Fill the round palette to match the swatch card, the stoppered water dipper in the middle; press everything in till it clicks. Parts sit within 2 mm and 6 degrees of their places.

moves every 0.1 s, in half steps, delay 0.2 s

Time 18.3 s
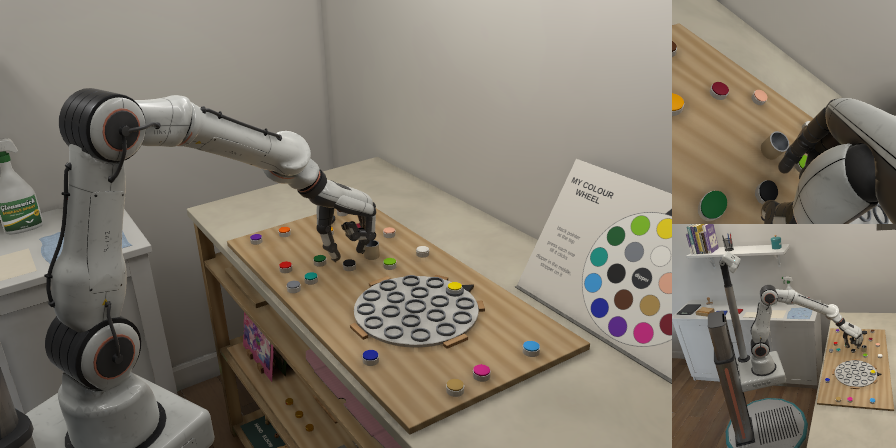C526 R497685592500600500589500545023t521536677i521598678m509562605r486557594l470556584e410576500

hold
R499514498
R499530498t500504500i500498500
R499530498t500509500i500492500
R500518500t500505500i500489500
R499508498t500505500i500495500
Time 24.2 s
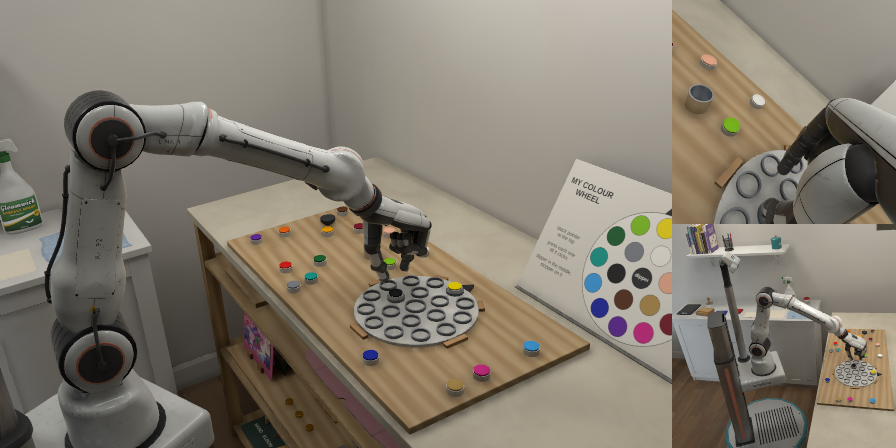C526 R520681566500600500579500561021t521537676i522596678m509562595r485560585l469557578e416577495

R499498601502502499500i499500500m500500503r500499506
R500498603m500500503r500500503l501500502
R500498603m500500503r500500502l500500501
R501498600
R501498600m500500503
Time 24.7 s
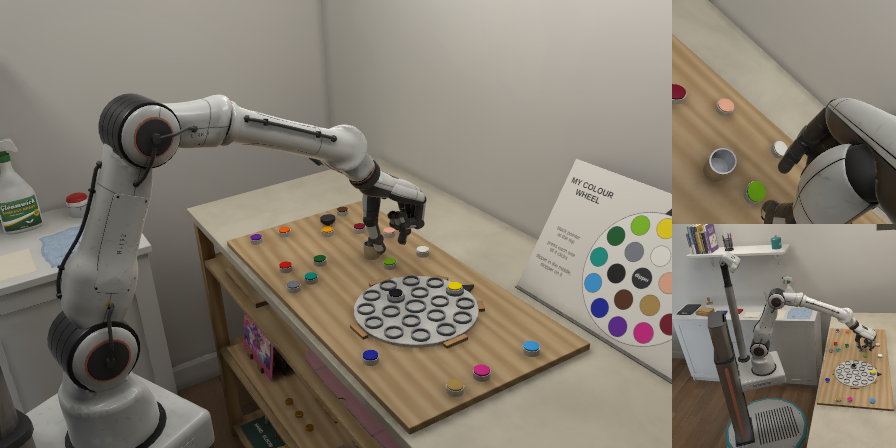C526 R521680595500600499580501560023t521536676i521598678m509563601r486557592l470555584e424583509

R500500603m500499502
R500504598m500499502
R500510581
R500516564
R500518534
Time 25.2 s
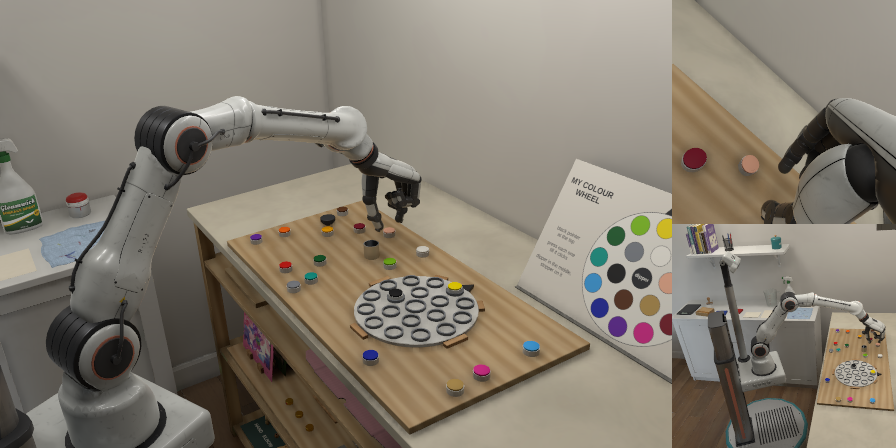C526 R522682624500600499580501560022t521536676i521598678m509562605r486557593l469555584e432594525

R499518513
R500510500502502499500
hold
R500498496502500499500
hold
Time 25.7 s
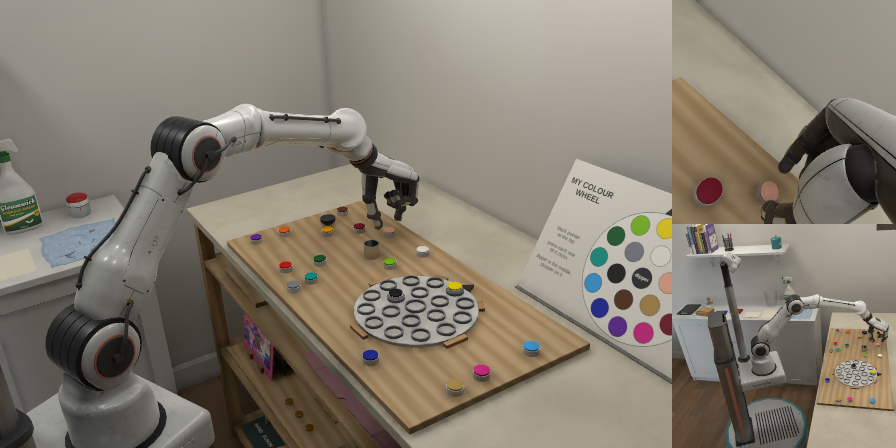C526 R522686629500600499580501560022t521536676i521598678m509562605r486557593l469555584e433598528

R499498498
R499500498
R499514498
R499528498t500502500i500497500
R499528498t500508500i500491500
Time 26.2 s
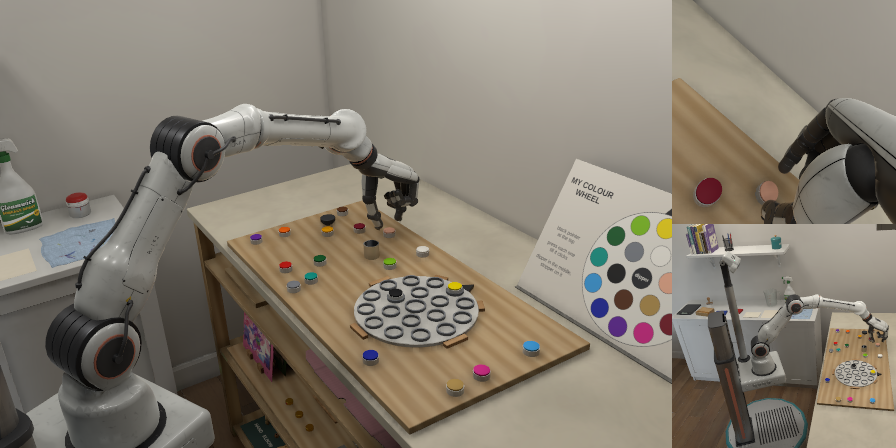C526 R522687629500600500580500560022t521536676i521598678m509562605r486557593l469555584e433598528

R499518498t500501500i500498500
R499508498t500504500i500495499m500500498r500501499l501500499
Rt500501500i500497500m499500500r500500501l501500500
Rt500504500i500495500
Rt500504500i500496500m500500501l500500501
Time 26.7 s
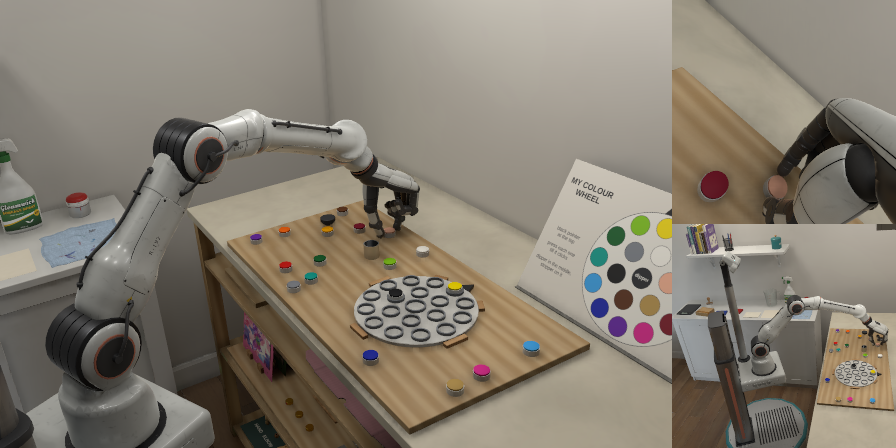C526 R522692629500600500580500560014t521541676i522591678m509562604r486557593l470555584e434599529

R499490498t500501500i500498500
R499480496t500504499i500495499m500500499r499501498l500500499
R500460489t500508498i501491497m500500495r500500496l501500496
R504446477t501510498i502490497r500500496l501501496
R511448445t501511497i502489497m500500495r500500496l501501496
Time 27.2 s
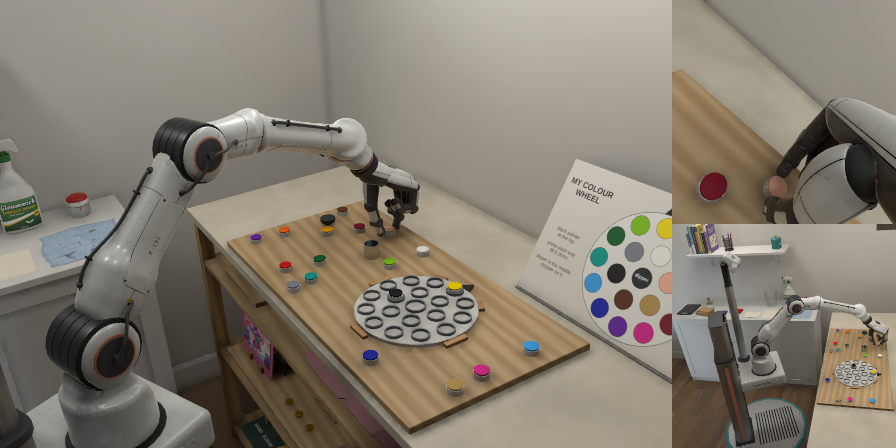C526 R522689629500600500580500560012t521542677i522589679m509561604r486557593l470555584e433597528

R516466411m500500496r500500496l501501496
R519482390m500500496r500500496
R519492386m500500496r500501496l500501497
R520498388t501510498m500500496r500501496l500501497
R520500392m500500496r499501496l500501497
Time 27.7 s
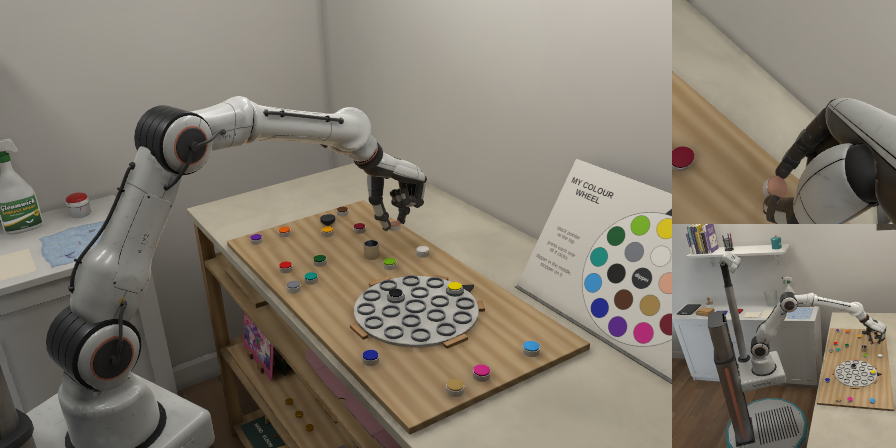C526 R526680608501600501580499560011t521543676i522588678m509562597r486557586l470557578e429587513

R521500390m500500496r499501496l500501497
R520498388m500501496
R520498388t501511497r500502498l500501498
R518500389
R518500393m500501499r500502499l500501499
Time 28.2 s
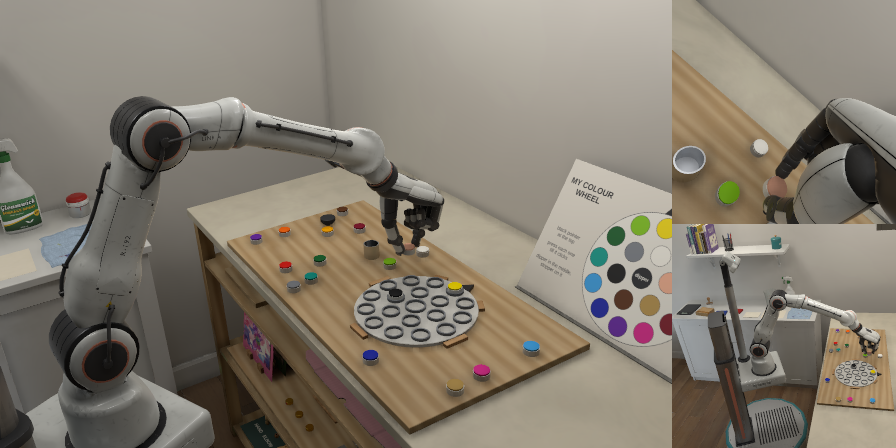C526 R531680578501600501580499560012t521542677i522588678m509563591r486558581l469558573e424580500

R519498390
R520498388r499502499
R519502390498502501500
R517510408
R512520429
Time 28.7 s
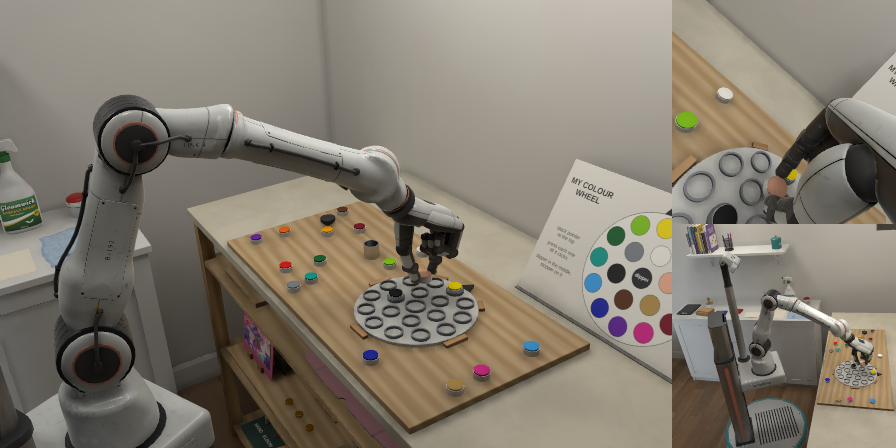C526 R536680548500600501580499560012t521543676i522588678m509564589r486561580l469560572e421578490

R506522459
R501520485
R499512496
hold
hold
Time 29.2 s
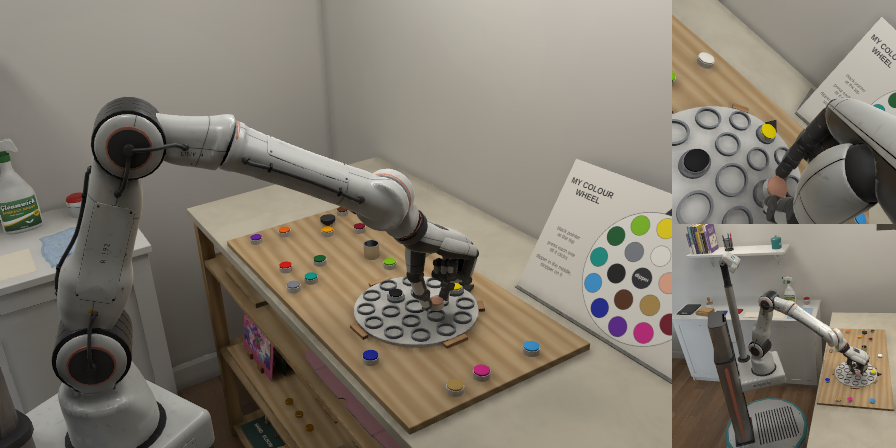C526 R538685535500600501580500559012t521543676i522588678m509564589r485561579l469560572e423578488

hold
R499508503t503517496i502485496m500500501r500500501l501499501
R499518503t503523493i503479493
R498520501i503478493r500500499
R500516500i503477492m500500499r500500499l500500499
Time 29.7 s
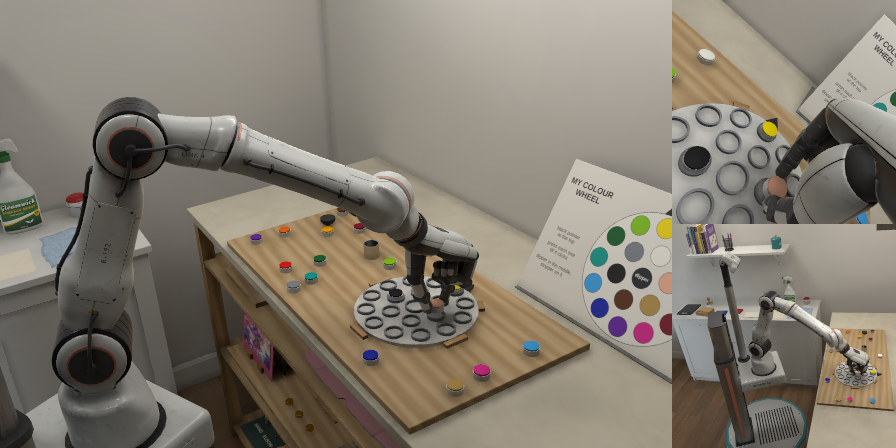C526 R538686535500600500580500559012t522543676i522588678m509564590r486561580l469559573e424579489

R497516499
R497520499
R496524500
R495530498
hold
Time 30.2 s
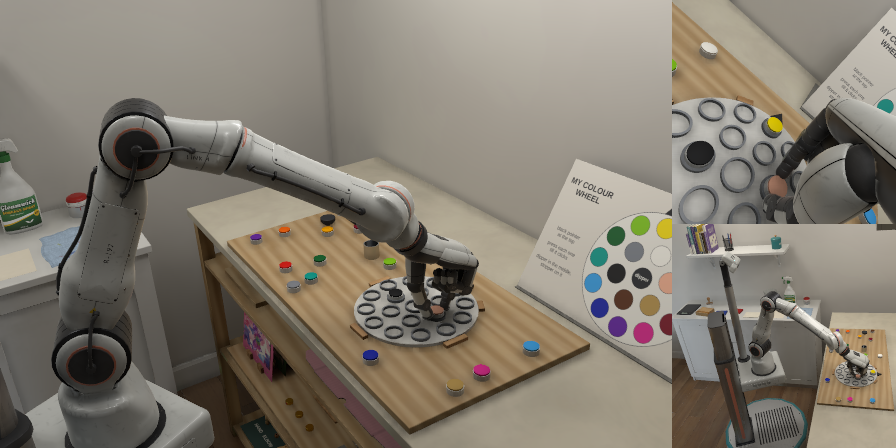C526 R539690536501600500581499559011t522543676i522587678m510564589r486561580l468559572e425579489

hold
R497512499t501517495i503483495
R497500499t500506499i501494499
R498498501t500499500i500501500
R498496501t500499500
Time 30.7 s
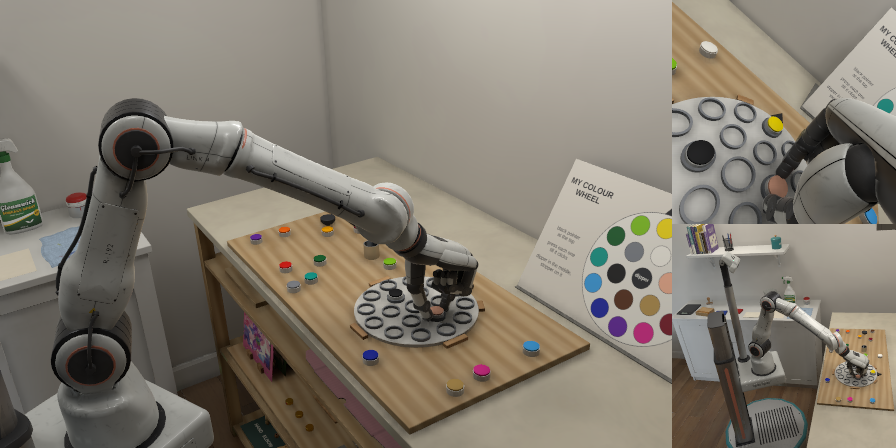C526 R539690535500600500581499559012t522542676i522588678m510564589r486561580l468559572e425579489

R497494499t500499500i499502500
R497488499t500499500i499502500
R498472494500508500500t500497500i500503500
R500460483500516500500t500499500i500501500
R501466451500522500500t500496500i500505500m500498507r500500504l501498505
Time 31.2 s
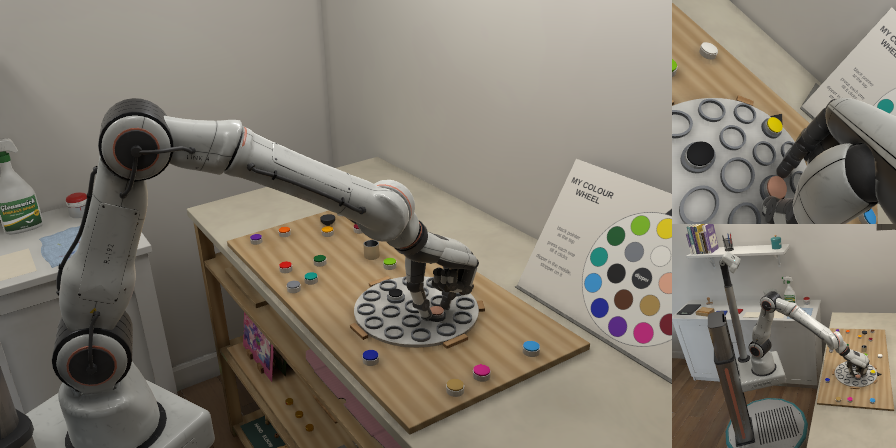C526 R538688535500600500581500559016t522540676i521591678m510564589r486561580l468559572e423578488

R501482416500528500500m500499506r500498506
R501494399500530500500i500504500m499499511r500495507l501498509
R502498397498530501500m499500506r500498508l501499506
R503498399498528501500m499501506r500499507l500500504
R502498397498530501500m500500503r500501505l500500502
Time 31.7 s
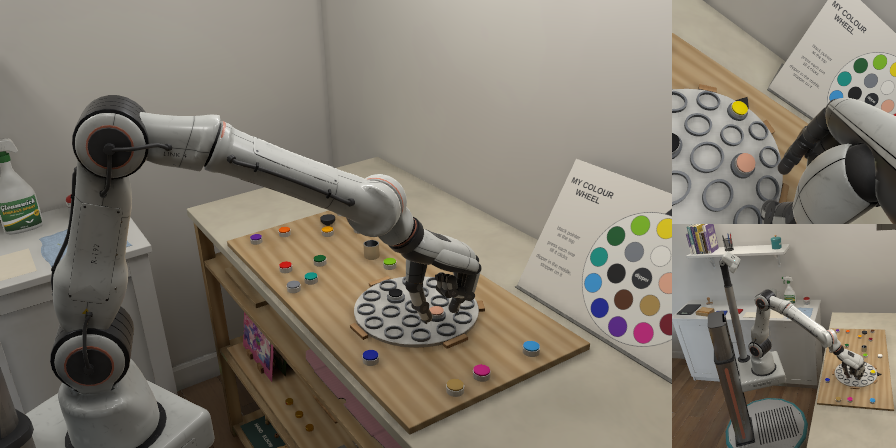C526 R539682517500600501593499537022t522536676i522597678m509562598r486557587l469556579e416576484

R500500397498530501500m500500503r500500503l501500502
R502502401496528500500m500500503l501500502
R502504414496526500500m500500503l501499502
R500508432496522501500m500500503
R499514458496514501500
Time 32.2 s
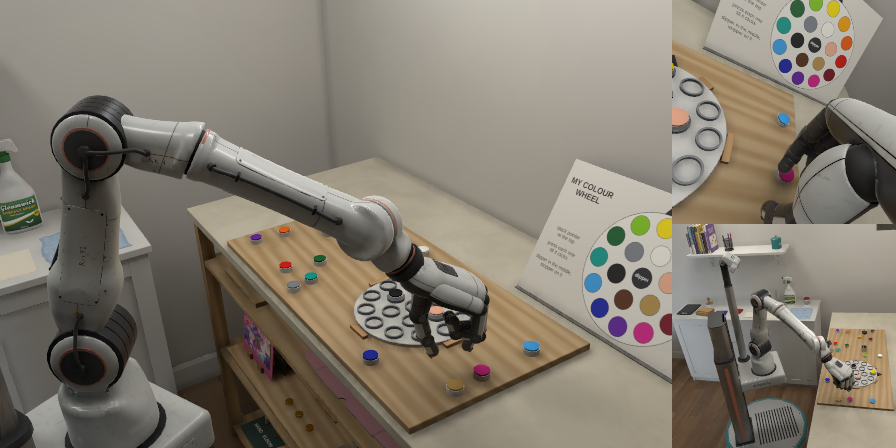C526 R540683488500600501600500508022t522536676i522597678m509562604r486557593l470556584e413575480

R499514481497508499500
R500510496
R499502498
R500498500498500501500
R498498501
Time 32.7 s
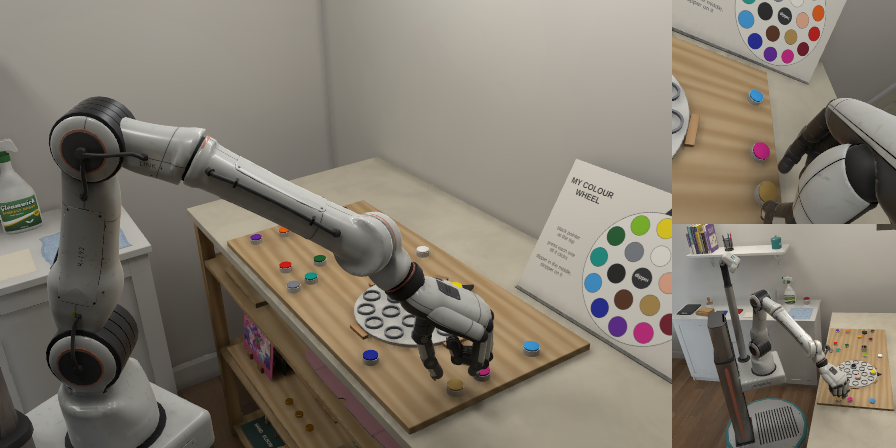C526 R540685482500600501600500501022t522536676i522597678m509561605r486557594l470555585e414575480

hold
hold
hold
R498514501
R498530501t500502500i500497500
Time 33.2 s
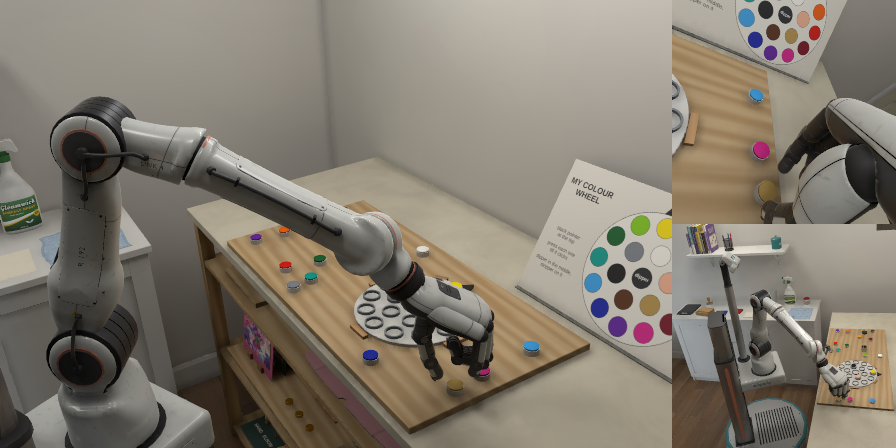C526 R540685482500600500600500501022t522536676i522597678m509561605r486557594l470555585e414575480

R498532501t500508500i500491500
R498522501t500501500i500498500
Rt500505499i500495499m500500498r500500499l500500499
R498500501t500501500i500497500m500501500r500500501l501500500
Rt500503500i500496500
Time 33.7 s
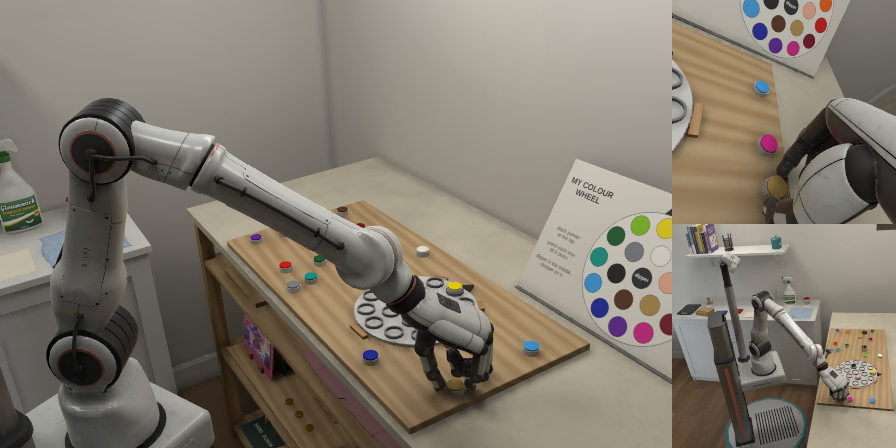C526 R539692482500600500600500501016t522540676i522592678m509562605r486557593l470555584e417576480

Rt500498500i499500500m500500501r500500501l500500501
R498492501t500502499i500497498m500500499r500500498l500500499
R498484501t500506499i501493498m500499495r500500496l500500496
R496466508500504500500t500509498i501492498r500500496l501501496
R492454520500506500500m500500495r500500496l501501496
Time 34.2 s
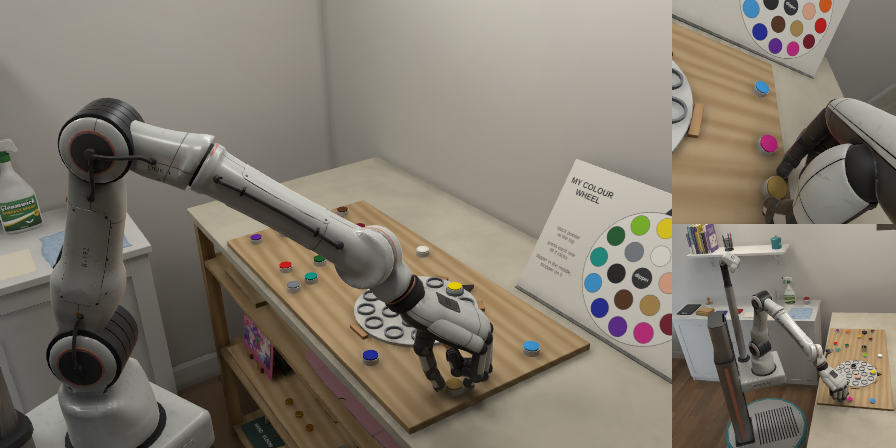C526 R539689482500600500600500500013t522541676i522588677m509562602r486557591l470555582e416576480

R486458548500508500500t501509498i501492498m500500495r500500496l501501496
R477474575500512500500r500500496
R472488591498514501500m500500496r500501496l500501497
R472494596498512501500m500500496r500501496l500501497
R474498595501512502500
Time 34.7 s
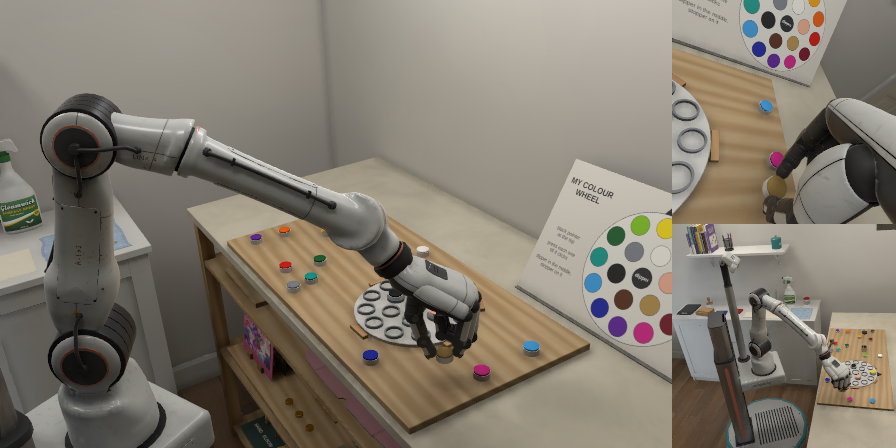C526 R535682497500600500600500491012t522542676i522588678m509562596r486557586l470557577e408574483

R473500593503512501500t500509498m500500496r499501496l500501497
R474502591501512502500
R474502591501512502500m500501497r499501497l500501498
R478504579503510501500m500502498r500502498l500501498
R481510563503508501500
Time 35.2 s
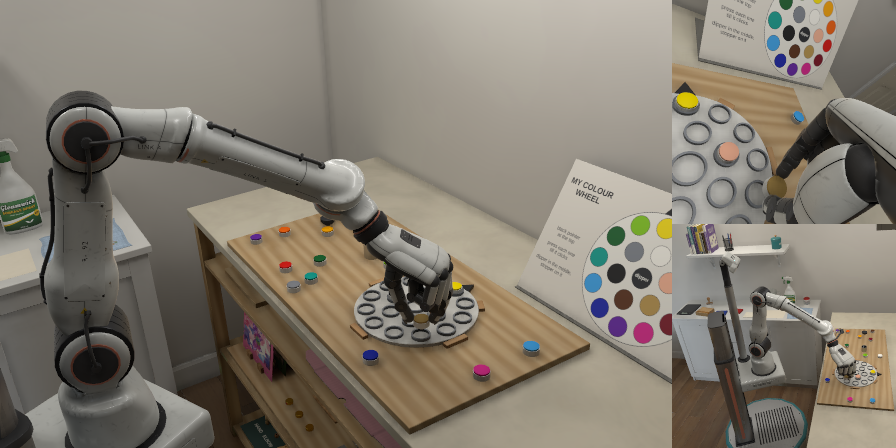C526 R528682522500600499598499479012t522542676i522588678m510562591r486558581l469559573e408574487

R487514535501506502500
R495514515r499502499
R499508503
hold
R497498499
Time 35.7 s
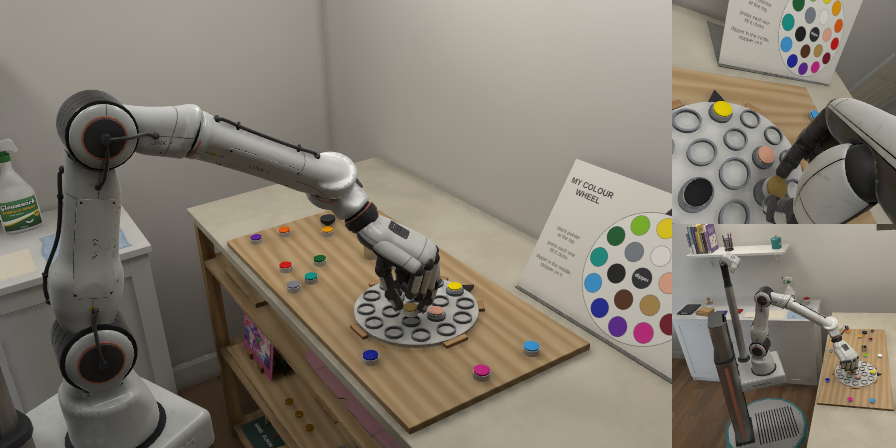C526 R526685532500600500597500474013t522542676i522588678m510564589r485561579l469559572e411575491

hold
R499500498t501511497i501490497l501500501
R499508498t502518495i503483495m500500501r500500501
R500518500t502521494i503480494
R500520500m499500500
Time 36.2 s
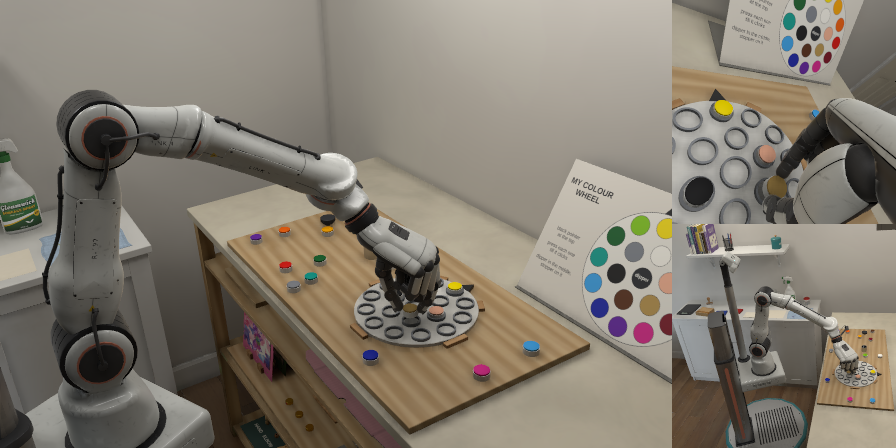C526 R526685532500600500597500474012t522543676i522588677m510564589r485561580l469559572e411575491

R499518498t502521494i503479493r500500499
R497518499m500500499
R497518499
R497522497
R495526498500500500500
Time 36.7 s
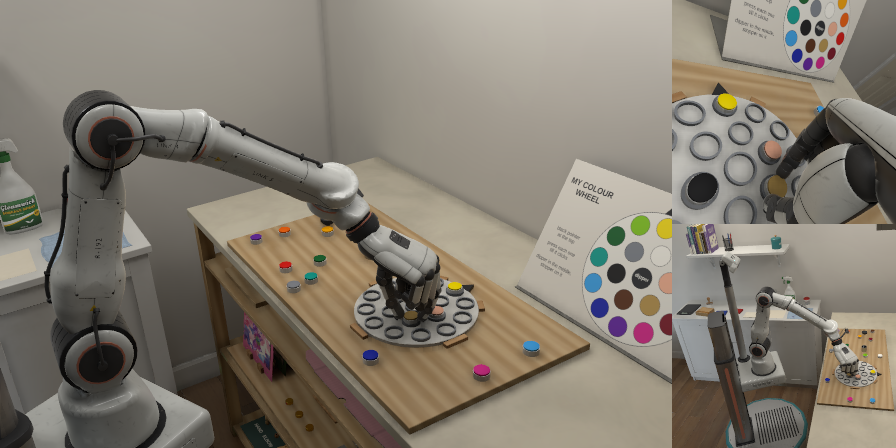C526 R526689532500600500597500475012t522543676i522588677m509564589r486561580l469559573e413575492

R495524498
R495524498
hold
hold
R497510499t501511497i502490497
R499500498t500501500i500499500
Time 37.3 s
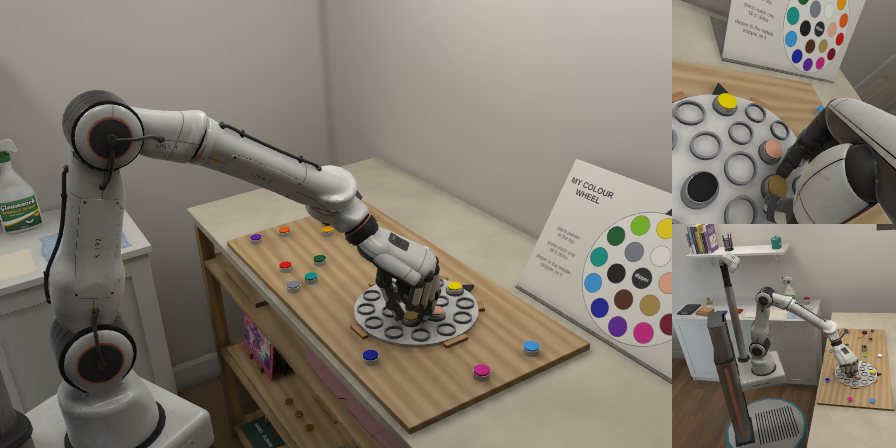C526 R526690532501600501597499475011t522543676i522587677m510564589r486561580l469559573e413575492

R499496498t500499500i500501500
R497494499t500499500i500501500
R497492499t500498500i500502500
R498488501i500502500
R493472505500498500500
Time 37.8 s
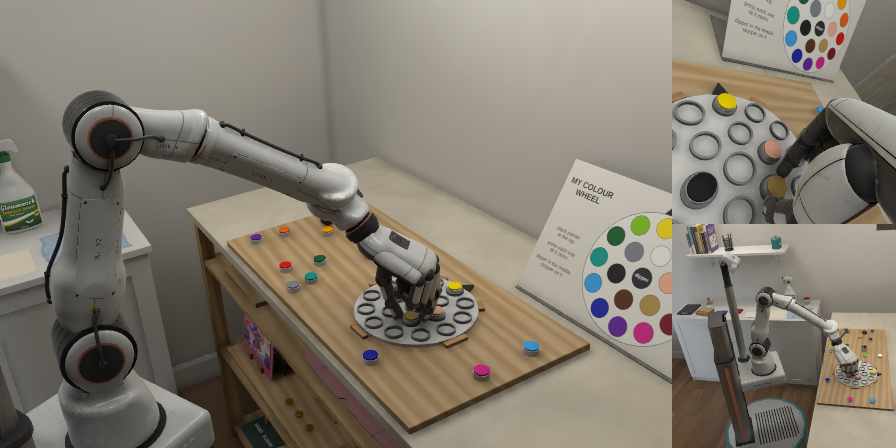C526 R526689532500600500597500475016t522540676i522591678m510564589r486561580l469559573e412575491

R481462511500496500500t500498500i500502500m500499502r500499502l500499502
R451468529500492500500t500497500i500504500m500500503r500498506l500500504
R422486548500490500500t500497500i500504500m500498510r500498505l501497507
R409494560500490500500i499503500m499500508r500498509l501499504
R405498561501490502500i499502500m499501507l501498506
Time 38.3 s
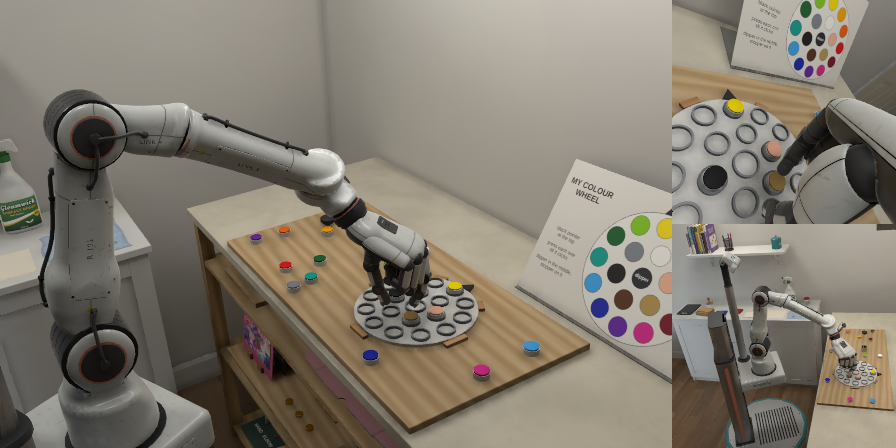C526 R514682540501600500598499480021t522537676i522596678m510562596r486559585l469557578e404574488

R405500561501490502500t500499500m499502505r500499507l501499505
R407500560501490502500m500500503r500500503l501498504
R408502562500490504500m500500503r500500502l500500502
R406502563500490504500m500500503l500500501
R405502561501490504500m500500503
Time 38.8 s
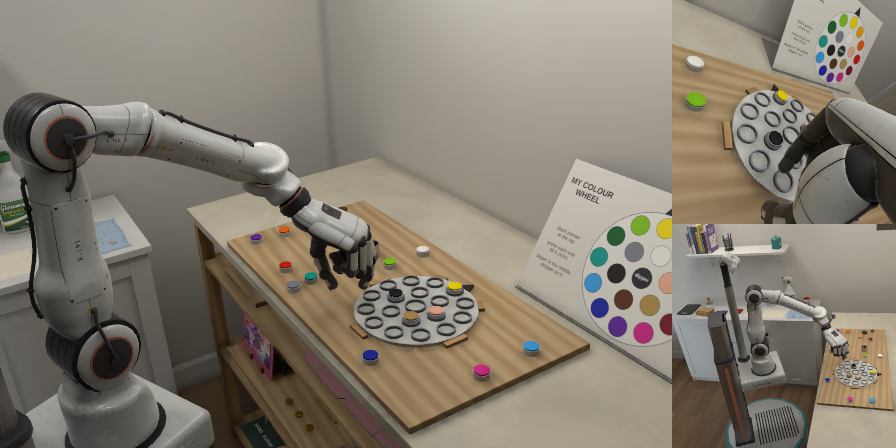C526 R491682555502600499599498489023t521536676i521598678m509563602r486557593l470555583e396573484

R407502560501490504500
R421506551501490504500m500499502l501500501
R438508540501492504500
R462512525502494506500
R483516511
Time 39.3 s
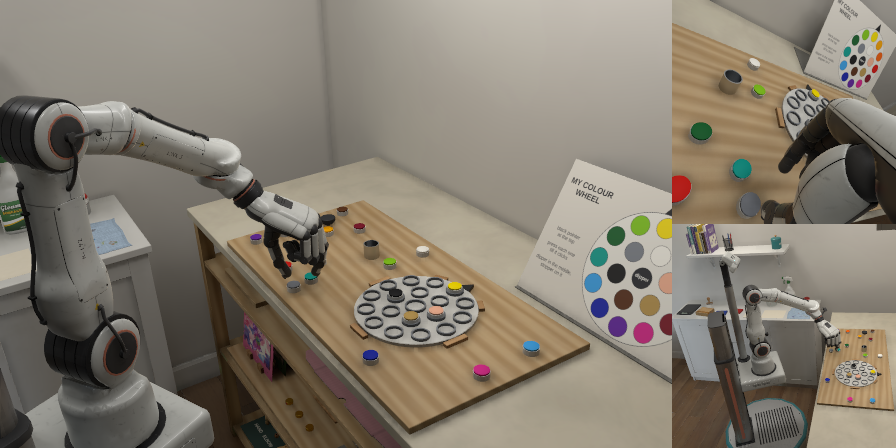C526 R467683571502600500600498497023t521536676i521598678m509562605r486557594l470556585e394573483

hold
hold
R502498499
R500500500500500500500
R500500500
